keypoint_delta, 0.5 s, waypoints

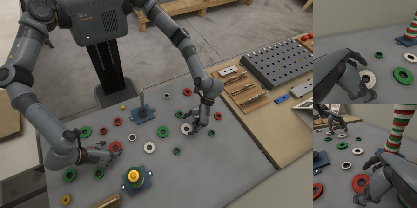R -159 718 175, 19 82 54, 90 7 -43, 46, tips 17 4 124, 27 88 125, 6 44 75, -13 40 66. L 202 714 292, -57 81 -12, -31 -8 95, 45, tips 17 -4 124, 27 -88 125, 6 -44 75, -13 -40 67. Camera 1555, 5 87 49, 100 -6 0

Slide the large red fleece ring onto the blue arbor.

R506525501507500497494499503t500507500i499492500m500501499r500500500 L500500500t500501500i500500501m500500500r500500500
